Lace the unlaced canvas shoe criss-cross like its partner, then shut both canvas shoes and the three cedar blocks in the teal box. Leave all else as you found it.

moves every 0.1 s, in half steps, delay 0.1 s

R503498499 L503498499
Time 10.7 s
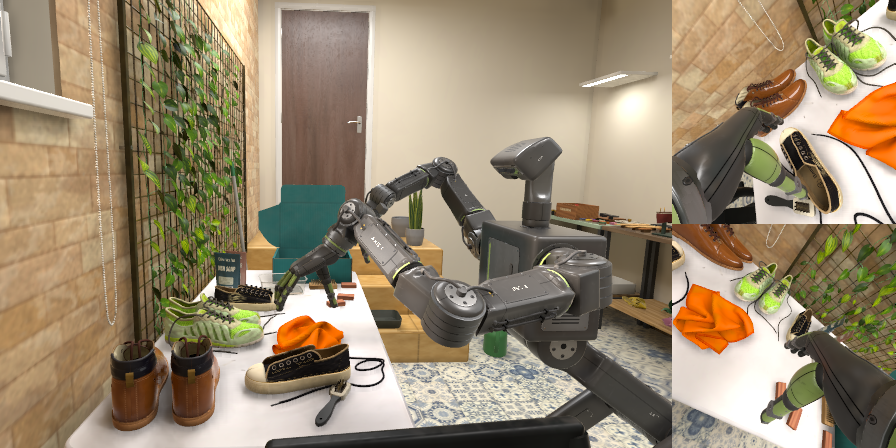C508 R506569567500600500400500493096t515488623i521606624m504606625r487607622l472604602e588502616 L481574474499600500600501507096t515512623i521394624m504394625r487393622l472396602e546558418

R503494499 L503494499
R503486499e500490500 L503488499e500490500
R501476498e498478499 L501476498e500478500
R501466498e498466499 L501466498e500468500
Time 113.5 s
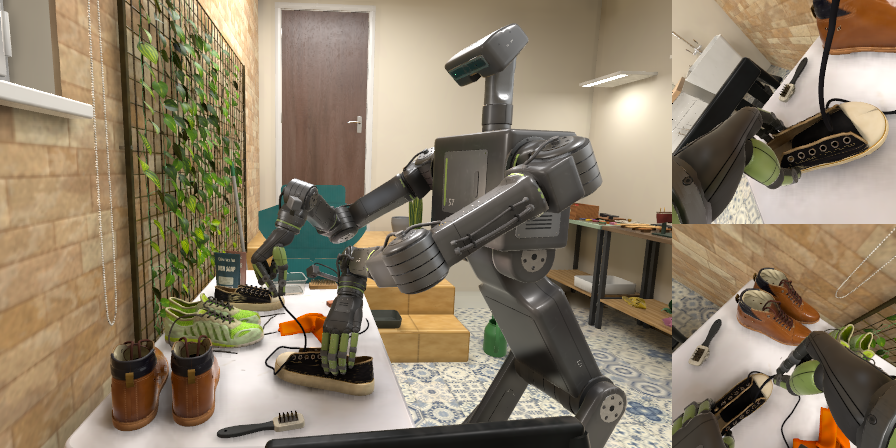C508 R464569474528594482404526489000t515538626i517552626m507544567r490542560l478541554e500540554 L498602464500600500531500595059t515490624i521416625m504416626r488418622l472422609e530536419

R501514509 L508418501t500515500i500485500m500486500r500485500l500483498e477448486
L512422496500506500500t500506500i500494500m500495500r500493500l501492500e474432485
L513448494500536500500t500510499i500491499m500490499r500489500l500489497e482434471
L510472495500570500500i500496500l500493497e493442458
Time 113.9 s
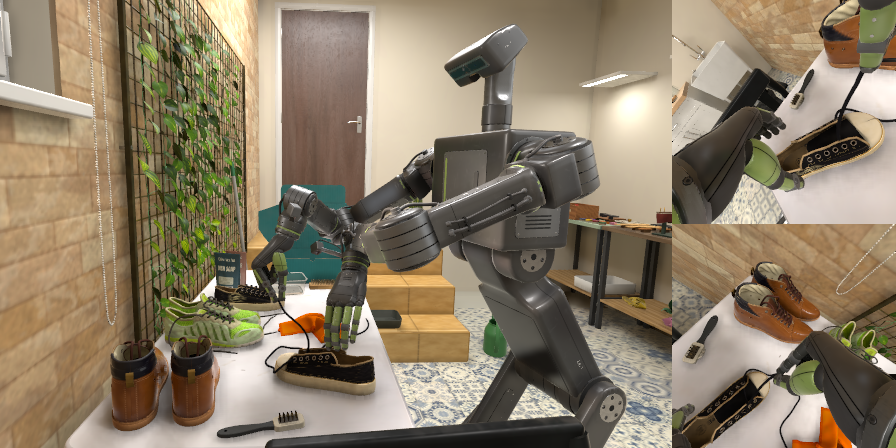C508 R464571476528594482404526489000t515538626i517552626m507544566r490542558l478541553e501542556 L500586464500600500536500593078t515500625i521406626m504407626r488407622l473409608e526527416

L508488496500588500500t500505500e501446448
L503492497500592500500e507444441
L501494498501594498500e515444437
L500494500501592498500t500499500
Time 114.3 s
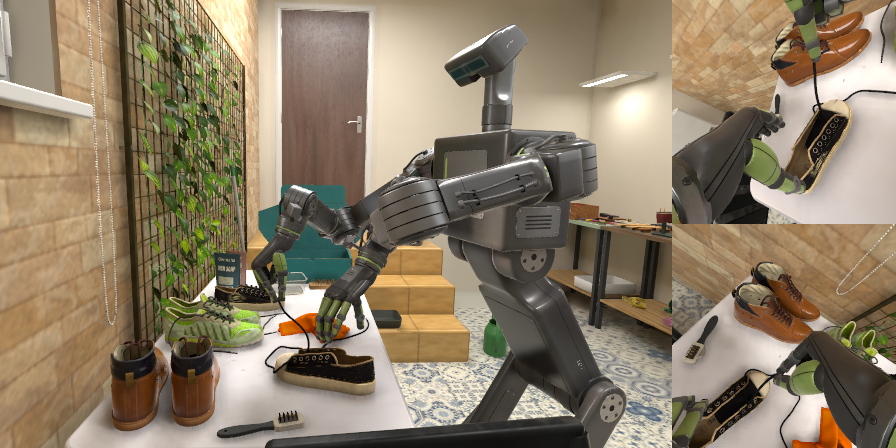C508 R464571476528594482404526489000t515538626i517552626m507544566r490542558l478541553e501542556 L501584463500600500585500553089t515506624i521401626m504401625r488402622l472401605e526514406

Rl501500499 L500494500500594500500e528450436
L500494500502594501500
L500494500502592501500e535450442
L500494500502592501500e529444459
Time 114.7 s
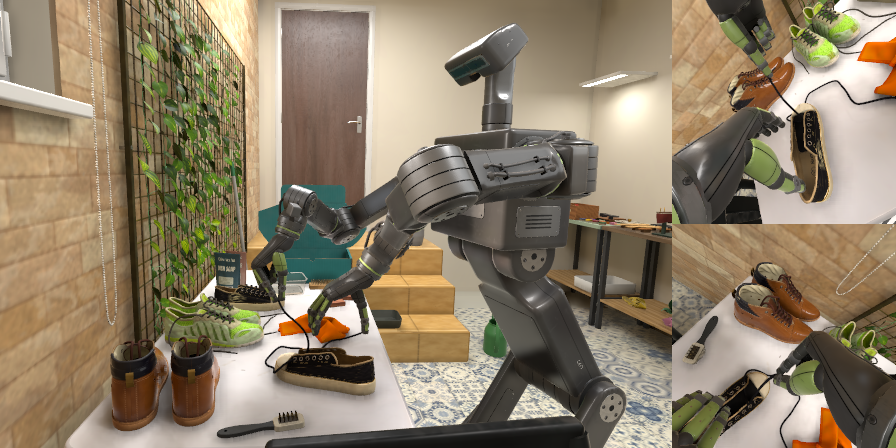C508 R464571476528594482404526489000t515538626i517552626m507544566r490542558l479541553e501542556 L501584464501600499599499485088t515505624i521401626m504401625r488402622l472401605e531503392

L500494500500594500500
L499494502500594500500e498412512
L496496505502594501500
L494492506502588501500
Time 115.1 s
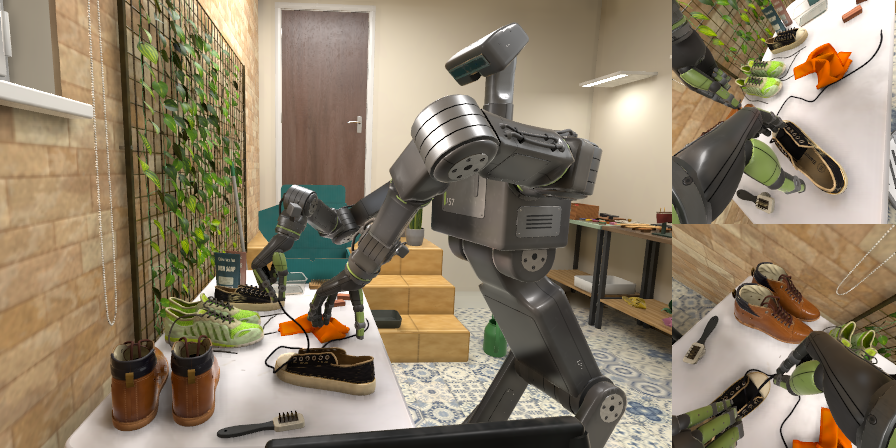C508 R464571476528594482404526489000t515538626i517552626m507544566r490542558l479541553e501541556 L501583463500600499565499424088t515505624i521401626m504401625r488402622l472401605e535489388

L494492504504560501500
L499494502502532501500e491478533
L504498499500518500500
L505498498498516499500e497498508
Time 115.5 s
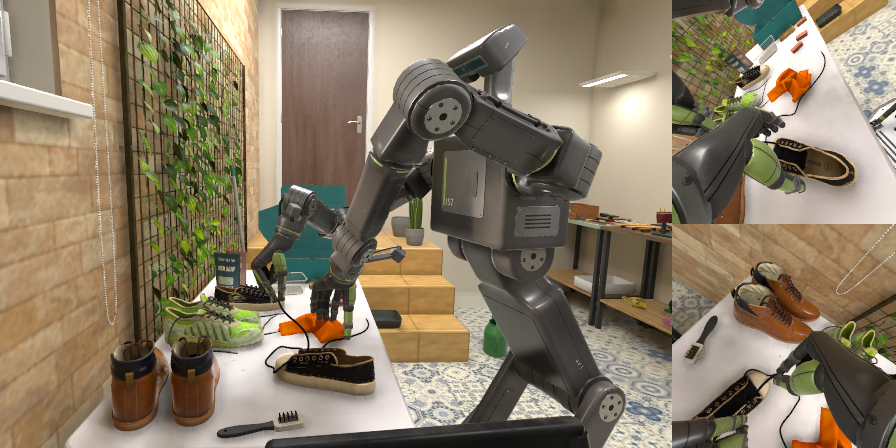C508 R464572476528594482404526489000t515538626i517552626m507544566r490542558l479541553e501542556 L501583464500600500531500405088t515505624i521401626m504401625r488402622l472401605e530475400

L501496498500516500500
L499498502500516500500
L499498502500516500500
R502498501 L502498501500516500500e498504499
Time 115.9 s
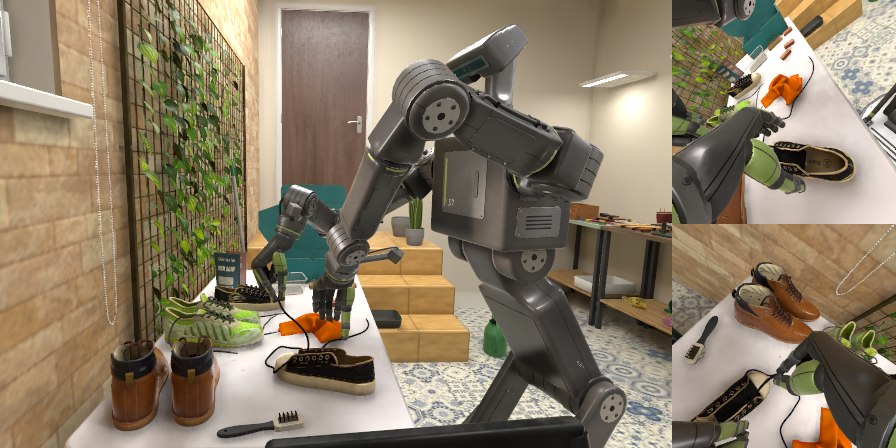C508 R464571476528594482404526489000t515538626i517552626m507544566r490542558l479541553e501542556 L501582463500600500519500402088t515505624i521401626m504401625r488402622l472401605e530474402

L502498501500516500500
L502498501500516500500
L504498501500520500500e496512501
L504496501502542501500e497526490
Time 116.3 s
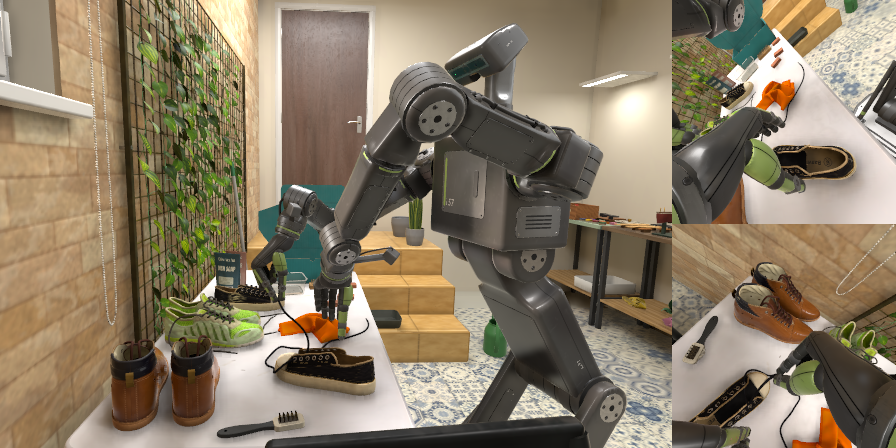C508 R464571476528594482404526489000t515538626i517552626m507544566r490542558l479541553e501542556 L501582464500600500507500400088t515505624i521401626m504401625r488402622l472401605e529475403

L502494501501570503500e490550492
L503498499499558502500
L501498496498524499500e496518501
hold
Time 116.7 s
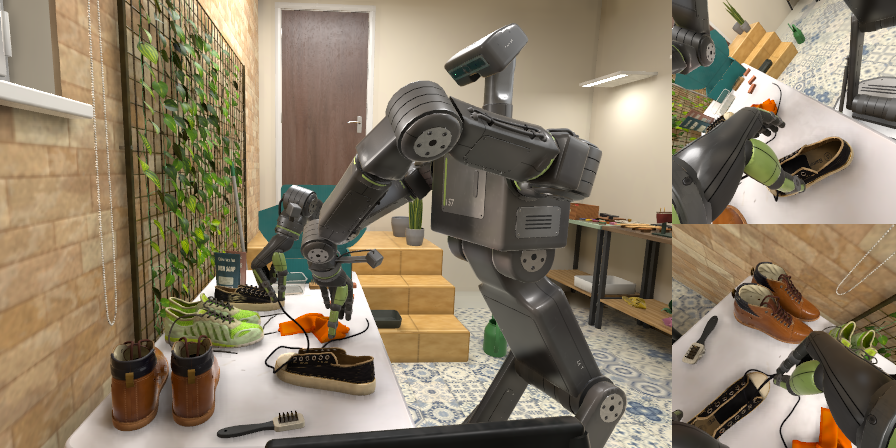C508 R463571476528594482404526489000t515538626i517552626m507544566r490542558l479541553e501542556 L501582463500600500469500405088t515505624i521401626m504401625r488402622l472401605e527482401

L502498501
L502500501
L496528499500504500500e495540496
L490564499500510500500e492586493
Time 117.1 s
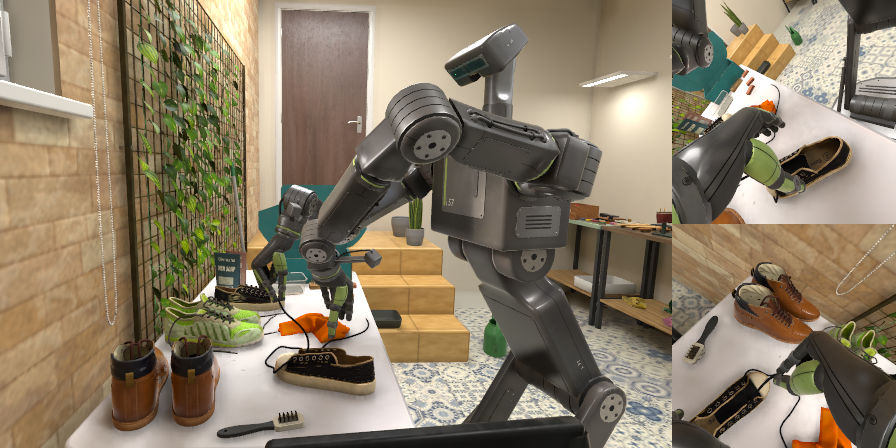C508 R464571476528594482404526489000t515538626i517552626m507544566r490542558l479541553e501542556 L501583463500600500468500405088t515505624i521401626m504401625r488402622l472401605e527483401

L491578497500508500500e494598494
L495570496e502582494
L501560496e506572494
L503552497e508566496
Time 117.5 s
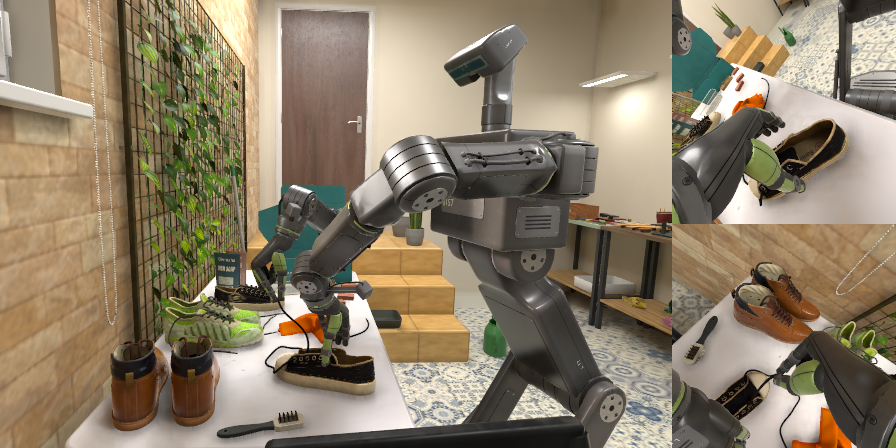C508 R463571476528594482404526489000t515538626i517552626m507544566r490542558l479541553e501542556 L499599463501600500464500407088t515505624i521401626m504401625r488402622l472401605e526500400

L503534499
hold
hold
Lt500496500i500502500m500504500r500503500
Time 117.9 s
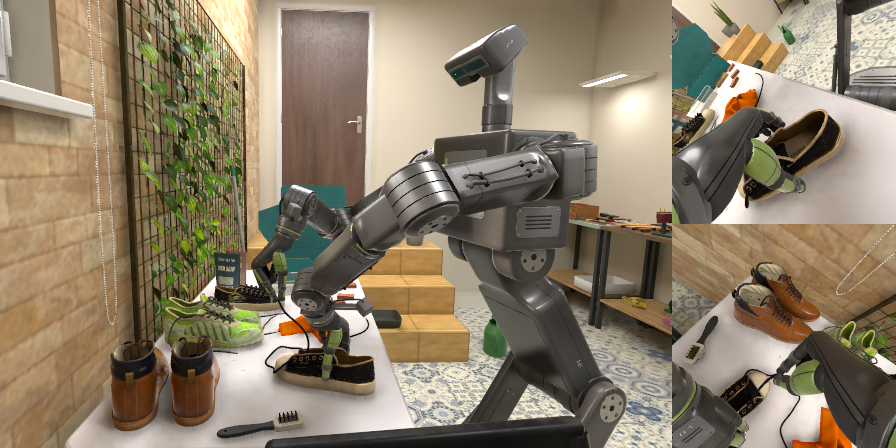C508 R464571476528594482404526489000t515538626i517552626m507544566r490542558l479541553e501542556 L499605463500600500464500407088t515505624i521401626m504401625r488402622l472401605e527509400

Lt500495500i500504500m500506500r500504500l500501501
Lt500495500r500504500
Lt500495500i500503499m500506500r500504500l500502501
Lt500495500i500503499m500505500r500504500l500505502
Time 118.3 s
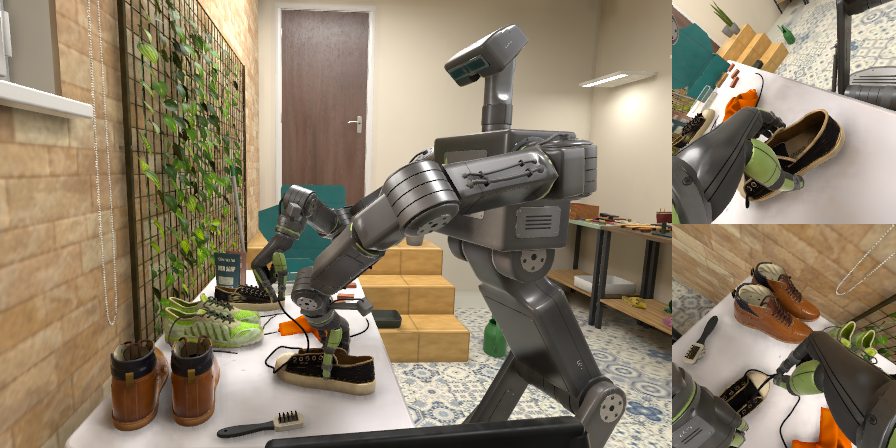C508 R464571476528594482404526489000t515538626i517552626m507544566r490542558l479541553e501542556 L499605463500600500464500407078t515499624i521405626m504407625r488406622l472403606e527509400

Lt500495500i500504500m500505500r500504500l500505502
Lt500495500i500506500m500505500r500504500l500505502
Lt500495500i500507500m500505500r500504500l500506501
Lt500496500m500505500r500505500l500504500
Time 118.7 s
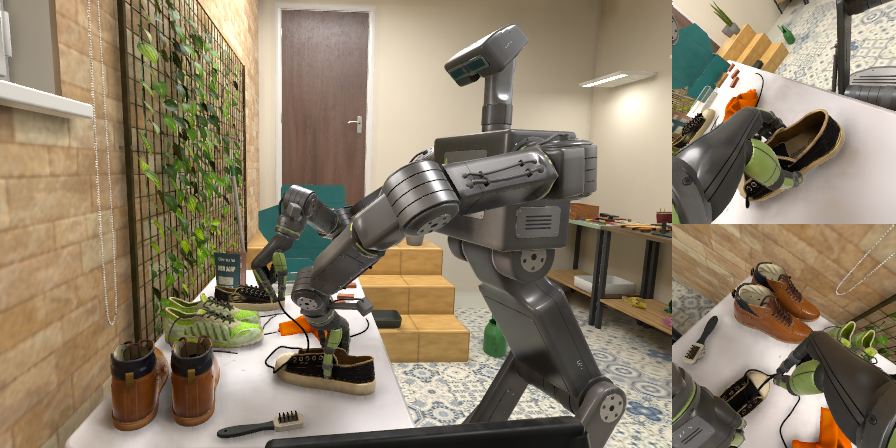C508 R464571476528594482404526489000t515538626i517552626m507544566r490542558l479541553e501542556 L499605463500600500464500407066t515493624i521411625m504413625r488411622l473410609e527509400

Lt500496500i500506500m500501500r500504500l500503500
Lt500501500i500506500r500505500l499499499
Lm500499500r500505500l499497498
Lt500491500m500503500r500506500l499501498
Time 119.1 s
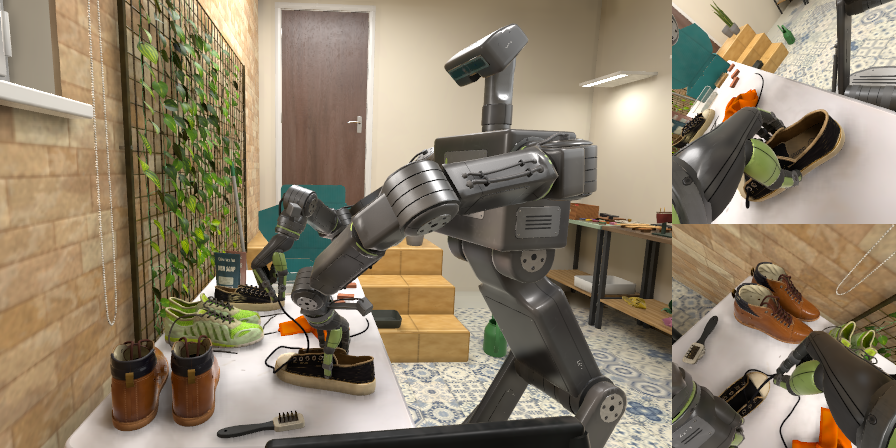C508 R464571476528594482404526489000t515538626i517552626m507544566r490542558l479541553e501542556 L499604463500600500464500407063t515493624i521417625m504414625r488416622l474418611e527509400

Lt501477498i500508500m500506500r500501500
Lt502467495i499513499m500508499r500502499
Lr500503499
Lt501469494i499517498m500510498l500502500
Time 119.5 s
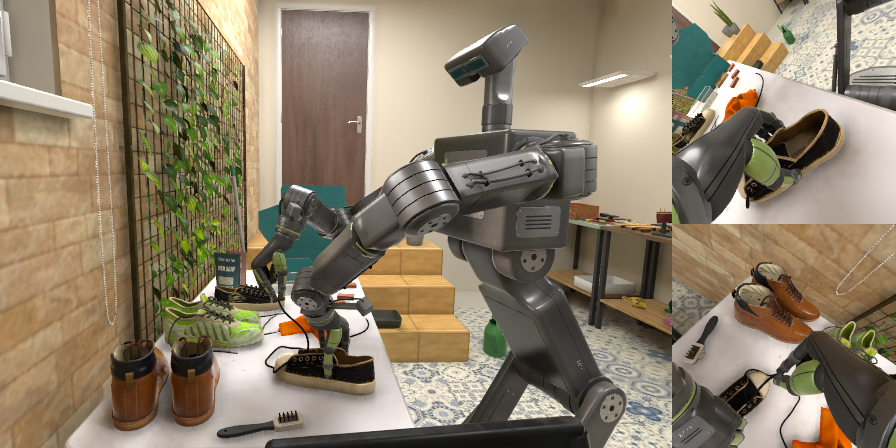C508 R464571476528594482404526489000t515538626i517552626m507544566r490542558l479541553e501542556 L499604463500600500464500407059t516490624i521417625m504415625r487416622l473419609e527509400

Li500517498
hold
hold
R512500502 L501496503500492500500
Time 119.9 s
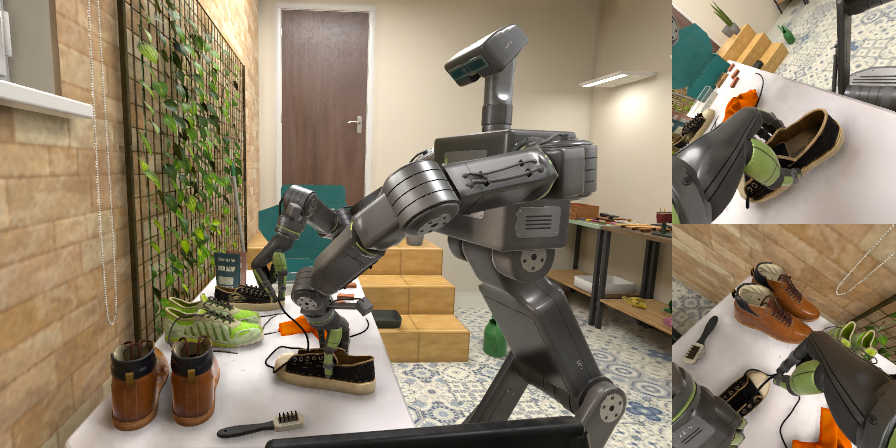C508 R464571476528594482404526489000t515538626i517552626m507544566r490542558l479541553e501542556 L499604463500600500464500407058t516489624i521417625m504416625r487416621l473420609e527509400

R521504505 L502494507500484500500
R527506509 L503494510500476500500
R528506510 L504494512500468500500
R529506508 L504496514502464501500
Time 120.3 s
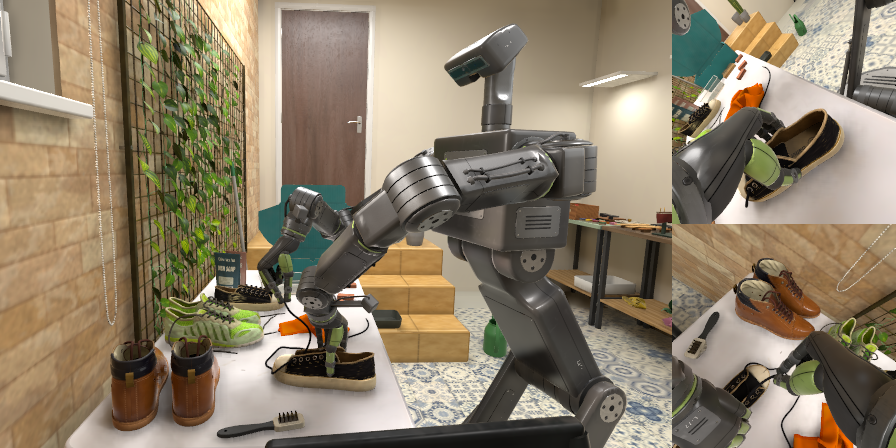C508 R467573477528595482404526489000t515538626i517552626m507544566r490542558l479541553e503543558 L499604465501600499477500403058t516489624i521417625m504416625r487416621l473421609e527507399

R529504508 L501496515502464501500
R520502505 L502496513500464500500
R508500501 L503496516500464500500
L503496516499464502500
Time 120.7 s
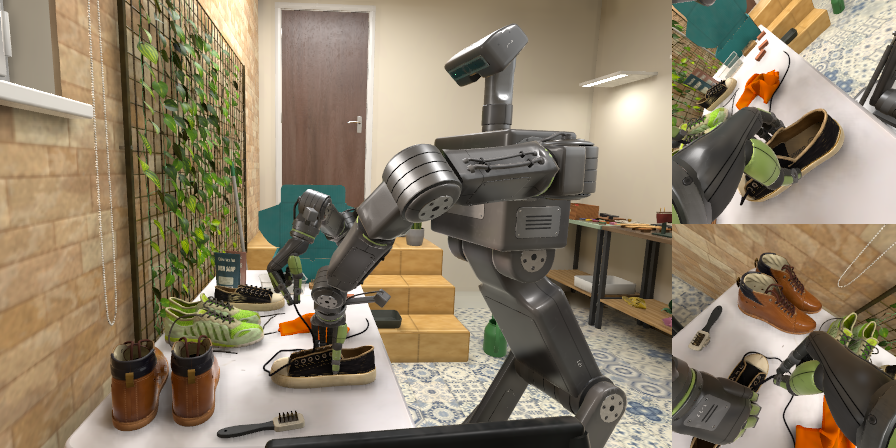C508 R472574479527595482404526489000t515538626i517552626m507544566r490542558l479541553e505545560 L499604468501600500504500400058t515489624i521417625m504415625r487416621l473421609e527504399

L503496516500466500500
L503498510500476500500t500470495
L503500503t502468494i499519498m501511499l500502500
hold
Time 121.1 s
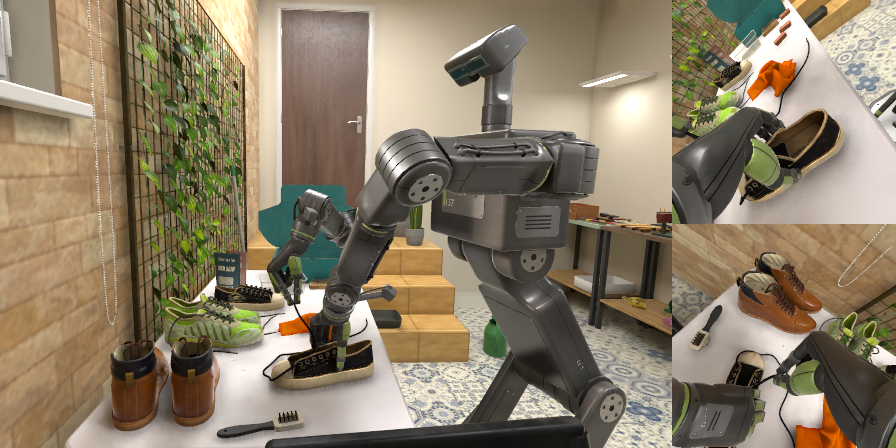C508 R472574479528594482404526489000t515538626i517552626m507544566r490542558l479541553e505545560 L499604471501600499525499403058t515489625i521417625m504416625r487416621l473421609e525498403

L503500499
hold
hold
R497482527501500504500
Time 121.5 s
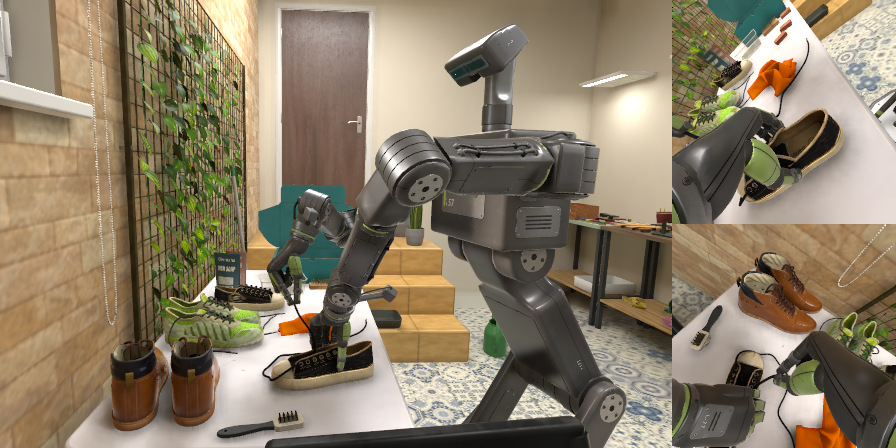C508 R472574478528594482404526489000t515538626i517552626m507544566r490542558l479541553e505545560 L499604471500600500525499403058t516490625i521417626m504416626r487416621l473422609e525498404

R490466554499500508500e503478552
R488460566499500510500e507472561 L502498501
R489460564499500510500
R489462562499500510500
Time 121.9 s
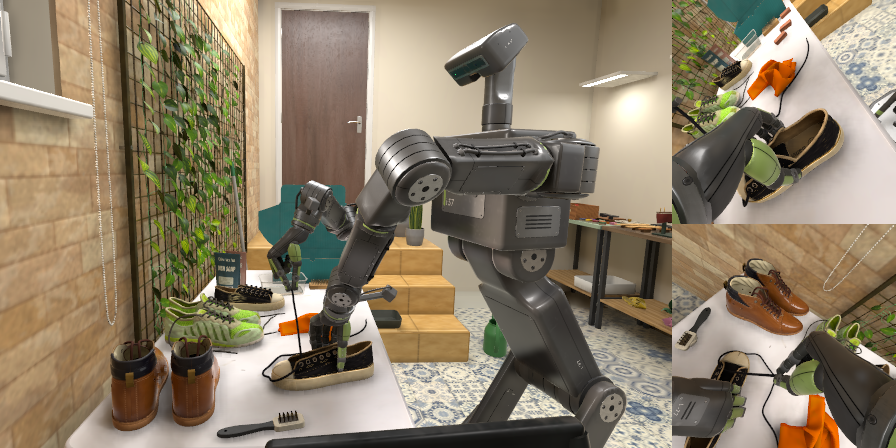C508 R469567489522596482403520489000t515538626i517552626m507544566r490542558l479541553e506541569 L499604471500600499525499403058t516490625i521417626m504416626r487416621l473422609e525498404

R488462561499500510500
R489460562499500508500
R489460562499500508500
R489460562499500510500
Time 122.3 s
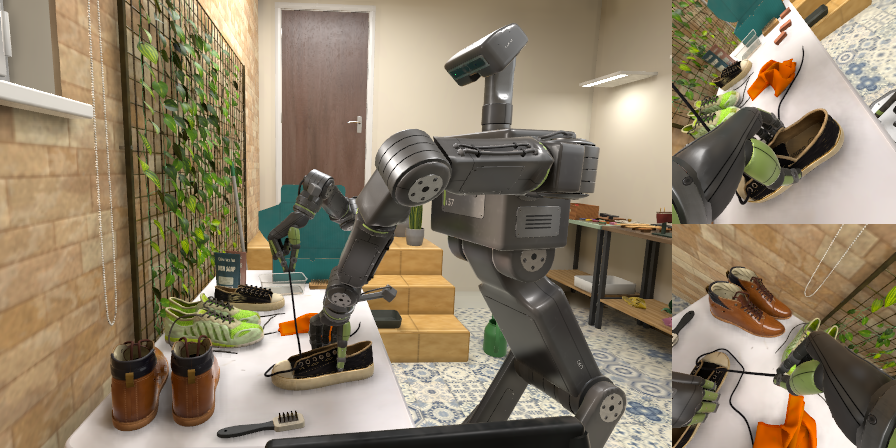C508 R466559503515597481401513489000t515538626i517552626m507544566r490542558l479541553e509536581 L499604471500600500525499403058t516490625i521417626m504416626r487416621l473422609e525498404

R490462560499500510500
R490462560499500510500
R488460561499500508500
R488460561499500508500
